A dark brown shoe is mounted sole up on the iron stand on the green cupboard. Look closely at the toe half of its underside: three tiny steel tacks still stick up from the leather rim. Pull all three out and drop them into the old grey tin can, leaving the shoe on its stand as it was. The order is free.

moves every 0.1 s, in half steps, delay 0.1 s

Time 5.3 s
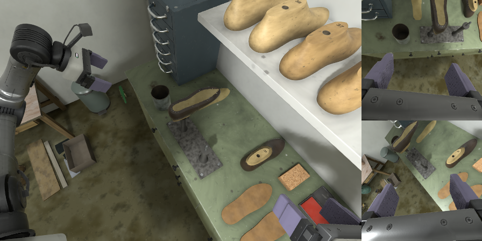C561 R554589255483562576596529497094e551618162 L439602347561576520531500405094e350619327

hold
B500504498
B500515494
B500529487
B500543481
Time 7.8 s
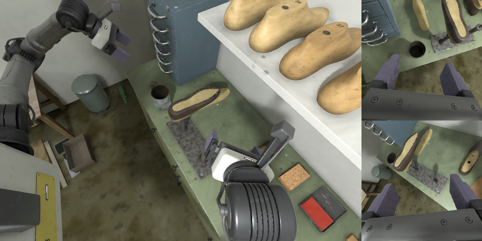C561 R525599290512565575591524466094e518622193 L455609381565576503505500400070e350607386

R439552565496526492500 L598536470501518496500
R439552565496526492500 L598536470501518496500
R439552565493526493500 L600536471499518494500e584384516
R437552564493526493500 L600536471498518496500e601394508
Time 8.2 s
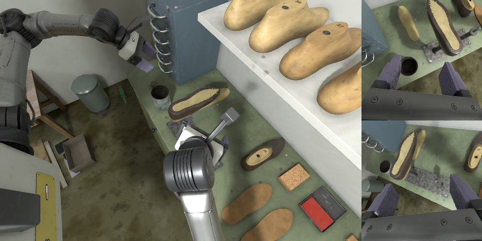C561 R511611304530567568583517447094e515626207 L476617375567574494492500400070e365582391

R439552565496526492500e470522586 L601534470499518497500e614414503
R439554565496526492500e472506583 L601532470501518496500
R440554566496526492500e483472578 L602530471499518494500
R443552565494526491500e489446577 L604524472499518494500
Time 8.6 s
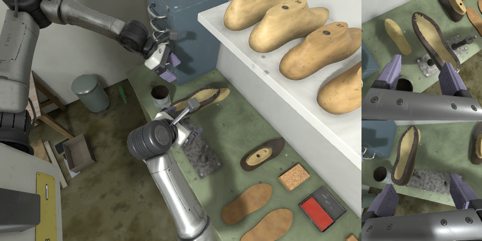C561 R498622318546567559572510431094e510626225 L498624369567573485479500402070e390568390

R446554568494526491500e481438584 L600518474501516496500e610478481
R448556569496524492500e471438589 L591514477499514497500e602480475
R455556566495524494500e462440588 L569508484499512497500e574494480
R464552560496522495500e456444582 L546504490499508497500e545502487
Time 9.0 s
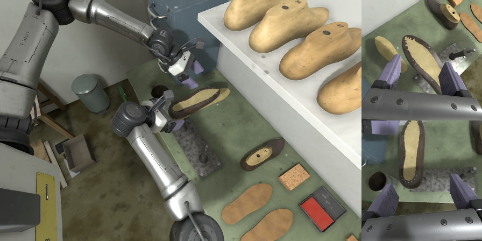C561 R487634333561565545558503419094e503612244 L517627364566571477468500405070e410565386

R474540545498516496500e463452562 L522500496
R487526530498510496500e473468540
R495514514e486482520
R498504503499502502500e497494505
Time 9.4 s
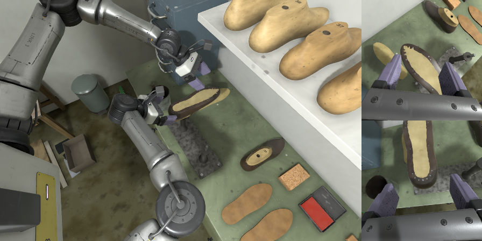C561 R484641340567564539551500414094e497605254 L519628363567571476467500406070e413565385

hold
R500500500
R502502501500498500492 L500502500500500500460
R509508504 L503508502500500500460
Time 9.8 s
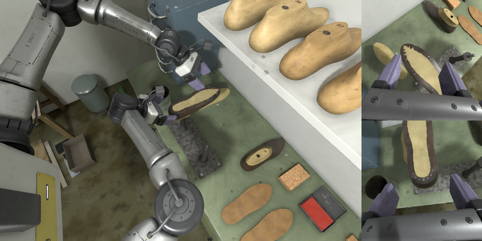C561 R484641340566564539551500414094e497605254 L519628363567571476467500406070e413565385

R519516508500500500500 L505516506500500500460e511502498
R528526512 L507524507e515502496
R531530514 L508526510e514506497
R534532514 L509524508500500500461
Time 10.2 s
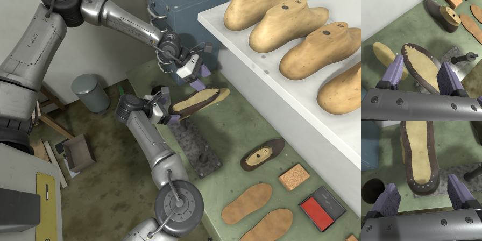C561 R489646343566564539551500414086e497607253 L521632365567571476467500406054e416567385

R533530515 L505518506
R528526512 L502510504
R519516508
R509508504
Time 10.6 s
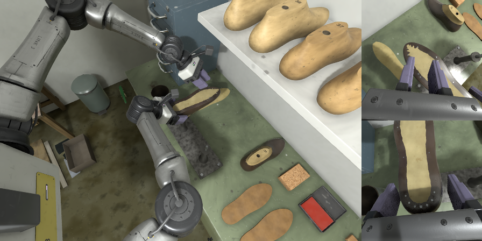C561 R495651345566564539551500414086e497610253 L521635366567571476467500406024e417568385

hold
hold
R500500500500500500460
R500500500500500500460
R500500500500500500460
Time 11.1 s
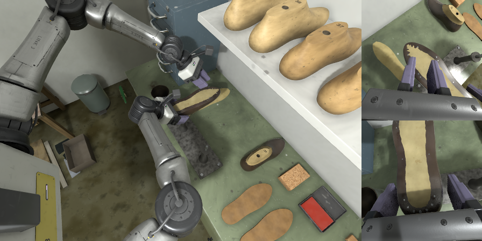C561 R496652345566564539551500414086e497610253 L521635366567571476467500406024e417568385

hold
R500500500500500500460
R500500500500500500460
R503502499500500500490
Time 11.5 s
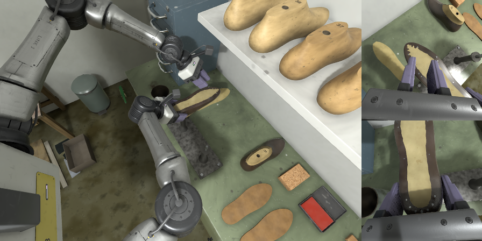C561 R495652346566564539551500414063e497610253 L521635366567571476467500406024e417568385

R513504502500500500490
R523506506500502500490
R524506507500502500490
R524506507500502500490
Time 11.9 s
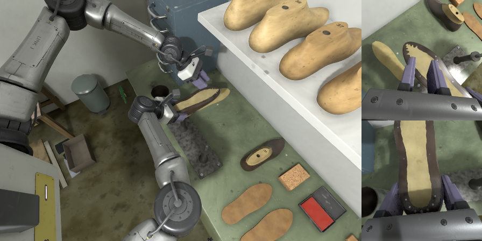C561 R495651346566564539551500414067e496610253 L521635366566571476467500406024e417568385

R524506507500500500490
R524506507500500500490
R524506507500502500490
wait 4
L508494503
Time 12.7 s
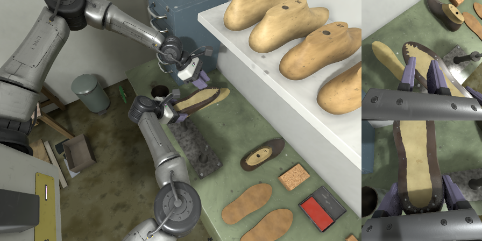C561 R495651346566564539551500414069e496610253 L521635366566571476467500406024e417568385

L509494504
hold
hold
hold
R527508506 L503506502501500498491
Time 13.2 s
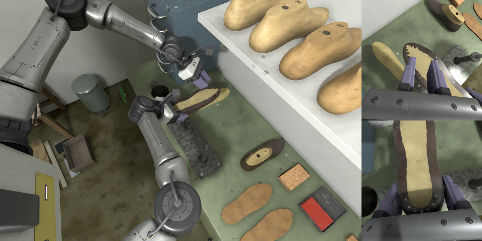C561 R495651346566564539551500414069e496610253 L522635366566571476467500406024e417568385

R529510508 L504514505
R530510509 L504522505
L504522505500500500500
L502522504e508506498
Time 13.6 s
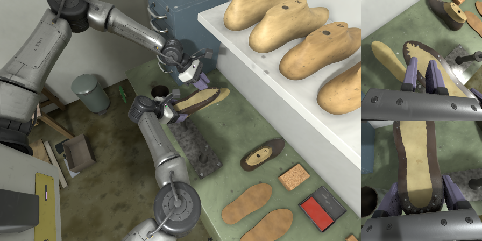C561 R495651346566564539551500414069e496610253 L521640366567571476467500406015e418571385

L505516503e509502497
L505506503e507500497
L505500503
hold
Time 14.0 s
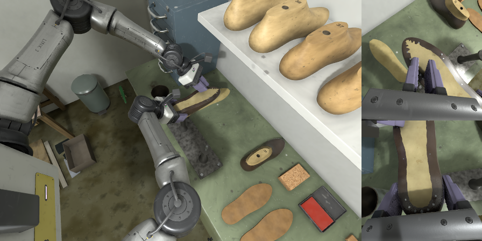C561 R495651346566564539551500414069e496610253 L521642366567571476467500406015e419571385

L505496503500500500485
hold
hold
hold
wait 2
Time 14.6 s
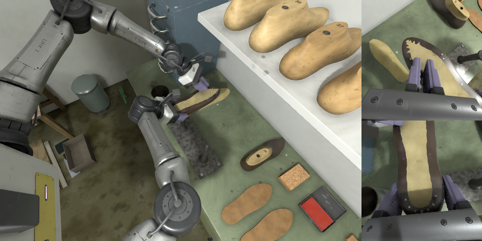C561 R495651346566564539551500414069e496610253 L521642366566571476467500406003e419571385

hold
hold
L507486505
L508478506
L509470504
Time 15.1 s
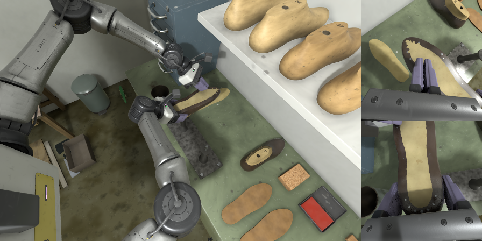C561 R495652346566564540551501414069e497610253 L521642366566571476466499406002e419571385

L512466508
L513464509
L517462511
L518456512
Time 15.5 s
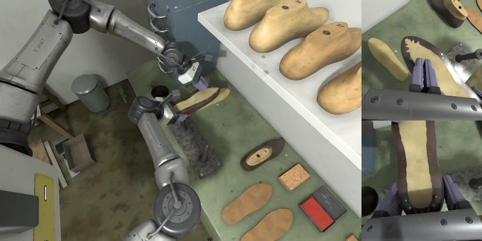C561 R495652346565564540551501414069e497610253 L521640366565572475466498406002e419570384

L518454512
L507474507
L503480502
L505484503
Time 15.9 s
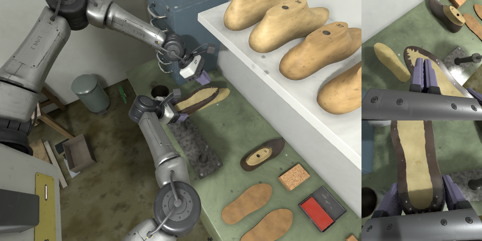C561 R496652346566565538551499414070e496610253 L523633367567571476467500406002e418567384

hold
hold
L487504508
L468510519
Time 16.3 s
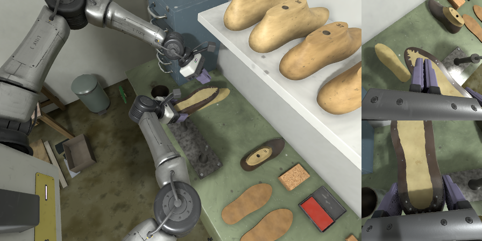C561 R496652346566565539551499414070e496610253 L522633368566571476467500406002e417567385

L444522529500490500500
L427534535500482500500
L419544537502476501500
L419550537501474503500
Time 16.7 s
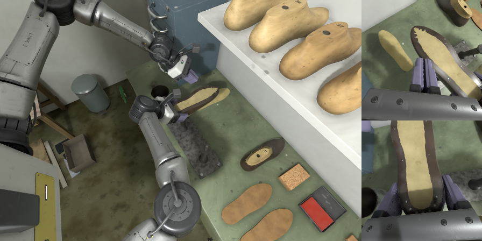C561 R496652346566565539551499414070e497610253 L506640374569571484478500403002e407562386

L421554533501472503500
L420558532501472503500
L421558533501472503500e535468473
L424562533501472503500e513506499
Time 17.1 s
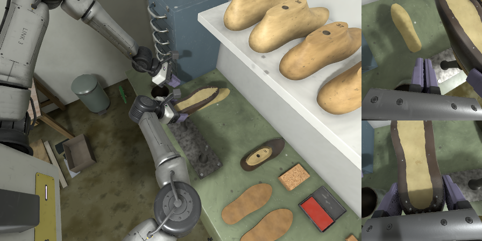C561 R496652346566565539551499414070e496610253 L488653381569572498498499400002e413550379

L434566530502474501500e496530517
L444564525502476501500e489542524
L462550517501482503500e495536518
L478534511501488503500
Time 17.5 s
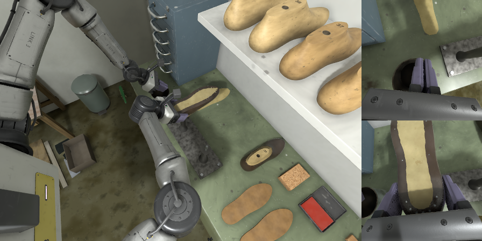C561 R496652346566565539551499414070e496610253 L475666385567573510515500401002e411558383

L493516507
hold
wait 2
L505496503501500498522
hold
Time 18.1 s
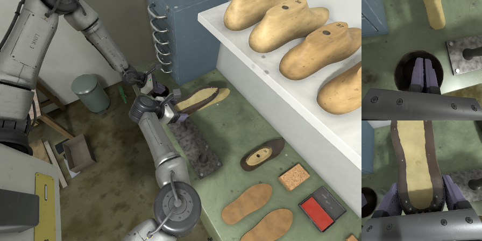C561 R496652346566565539551500414070e496610253 L474669386567574512518500402002e412559383

hold
hold
hold
hold
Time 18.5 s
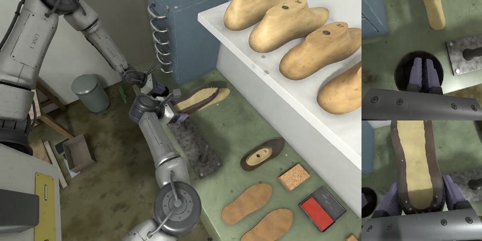C561 R496652346566565539551500414070e496610253 L474669386567573512518500402015e412559383

hold
hold
hold
hold
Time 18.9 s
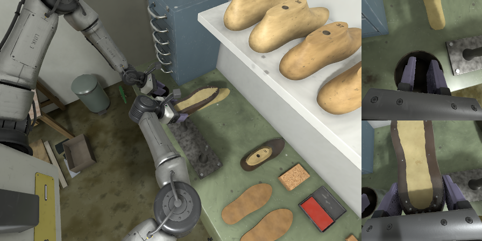C561 R496652346566565539551500414070e496610253 L474669386567573512518500402024e412559383

L514484505500504500500
L525466505500508500500
L542444502499514497500
L557430498499520497500
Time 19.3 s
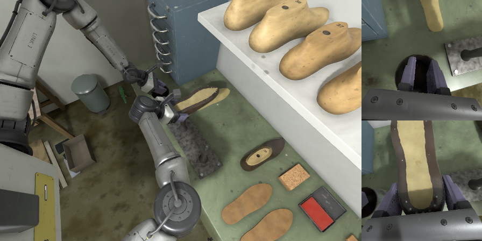C561 R496652346566565539551500414070e496610253 L477664386567573509514500401024e409556383

L568424493501522498500
L574426488501524498500
L580430482499524497500
L582436479499524497500
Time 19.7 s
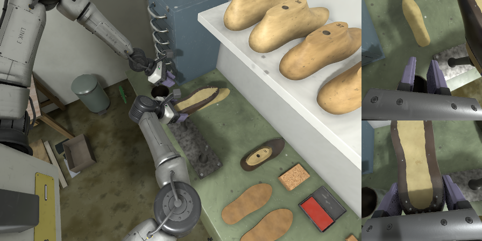C561 R496652346566565539551500414070e496610253 L491649384569572498497500400024e406554383

L586444474499524497500
L588450471499524497500
L589458469499524497500
L592468468499522497500
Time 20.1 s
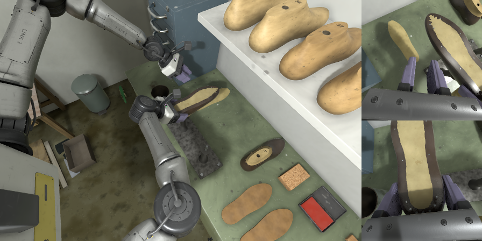C561 R496652346566565539551500414070e496610253 L509638377568571485479500402024e411561384

L589482466501518498500
L580494468501514498500
L559502477
L540506488
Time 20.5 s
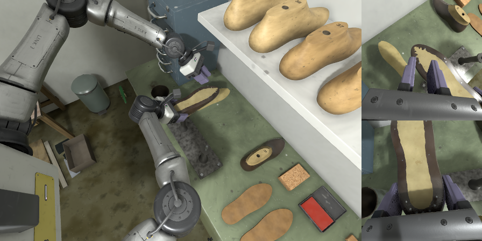C561 R496652346566565539551500414070e496610253 L526635370566571477467500406024e423567382

L521502495
L510498500
hold
hold
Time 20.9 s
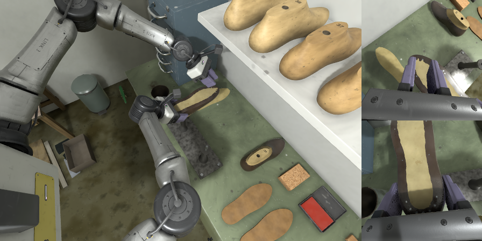C561 R496652346566565539551500414070e496610253 L530636369566571477467500406024e426567381

L501506506500502500491
L499516509
L499522509
L502522508e507506497
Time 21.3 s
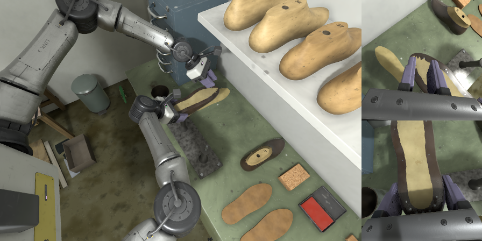C561 R496652346566565539551500414070e496610253 L529639370566571476466500406024e425570382

L503522507e512500493
L504518505e512498493
L502510504e508498496
L503502502e504498498
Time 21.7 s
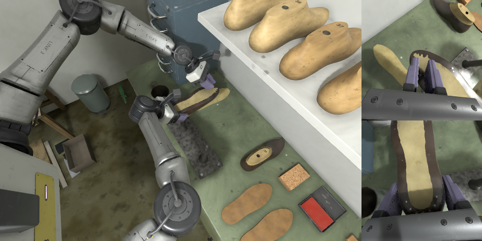C561 R496652346566565539551499414070e496610253 L529643370566571476466500406015e427570381

L502502501500500500500
L503502502500500500485
L503502502
hold
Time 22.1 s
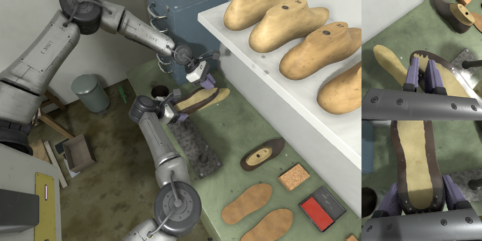C561 R496652346566565539551499414070e496610253 L529643370567571476466500406015e427570381

hold
hold
hold
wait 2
L505490503
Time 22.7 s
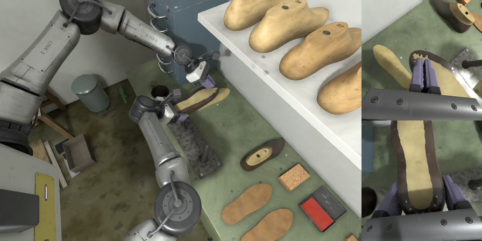C561 R496652346566565539551499414070e497610253 L529644370566571476466500406002e427570381

L508482506
L510474507
L512468508
L515466510
